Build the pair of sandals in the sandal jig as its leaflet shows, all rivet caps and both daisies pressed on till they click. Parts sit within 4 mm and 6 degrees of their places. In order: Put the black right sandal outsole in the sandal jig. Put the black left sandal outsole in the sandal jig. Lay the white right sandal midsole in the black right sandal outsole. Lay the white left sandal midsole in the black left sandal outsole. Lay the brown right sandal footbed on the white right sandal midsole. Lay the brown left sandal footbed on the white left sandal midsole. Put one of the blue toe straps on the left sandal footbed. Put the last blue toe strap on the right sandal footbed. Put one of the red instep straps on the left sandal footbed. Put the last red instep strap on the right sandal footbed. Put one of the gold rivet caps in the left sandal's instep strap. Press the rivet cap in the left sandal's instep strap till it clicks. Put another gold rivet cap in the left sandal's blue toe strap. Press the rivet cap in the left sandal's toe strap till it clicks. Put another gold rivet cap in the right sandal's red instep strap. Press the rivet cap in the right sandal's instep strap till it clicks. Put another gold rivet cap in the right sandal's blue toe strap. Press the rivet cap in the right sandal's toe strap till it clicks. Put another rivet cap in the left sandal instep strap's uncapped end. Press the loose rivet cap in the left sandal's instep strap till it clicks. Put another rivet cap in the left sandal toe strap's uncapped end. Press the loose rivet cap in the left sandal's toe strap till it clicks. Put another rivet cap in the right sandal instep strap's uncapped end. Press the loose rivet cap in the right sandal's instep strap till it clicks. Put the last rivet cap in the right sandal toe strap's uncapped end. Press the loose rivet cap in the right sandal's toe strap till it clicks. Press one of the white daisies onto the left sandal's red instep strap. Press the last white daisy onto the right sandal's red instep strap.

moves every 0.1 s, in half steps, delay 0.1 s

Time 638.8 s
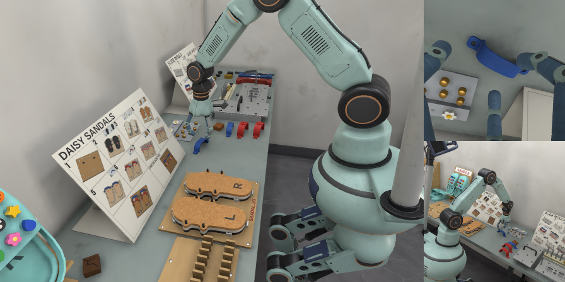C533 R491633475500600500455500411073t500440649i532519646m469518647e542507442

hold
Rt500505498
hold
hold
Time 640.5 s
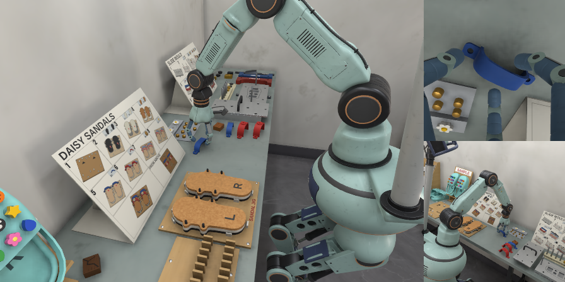C533 R491640475500600500455500411060t500453646i529517647m471517648e539511444

Ri496498501m505497500
Ri496497500m505497500
Ri495497500m506497499
Ri494497499m506497499
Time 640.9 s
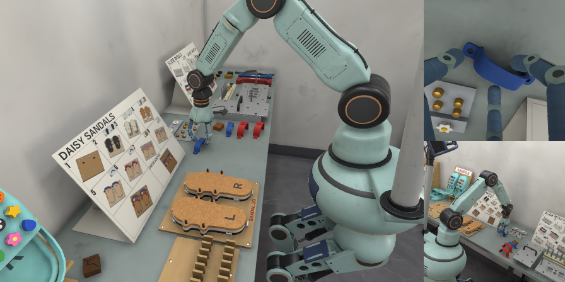C533 R491640475500600500455500411053t500453646i525515648m476514648e539511444

Ri494497499m506497499
Ri494497499m505497499
Ri495497499
Ri495497499
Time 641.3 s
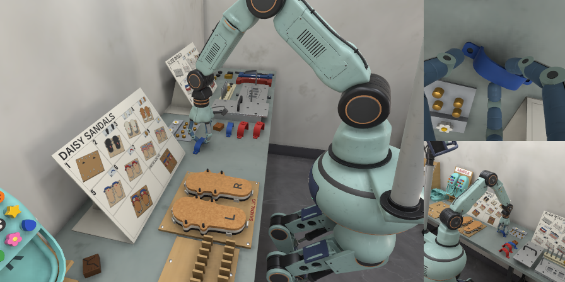C533 R491640475500600500455500411044t500453646i520511647m482510647e539511444

R500498500i495497499m504498499
R500486500i494497499m506498499
R500472494i493498498m507498498
R501460472m508499498
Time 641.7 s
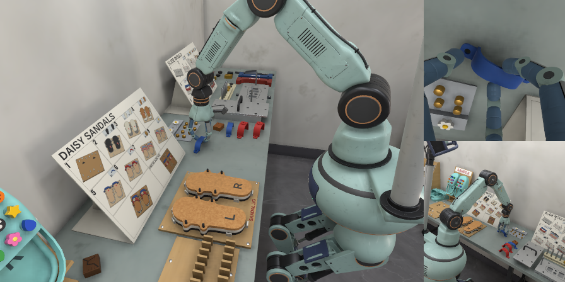C533 R491638475500600500454500411042t500453646i518509647m482509647e540510443

R499452443500498500500i492500497m508499497
R497460418500494500500
R495472401498492499500
R495482395498492499500
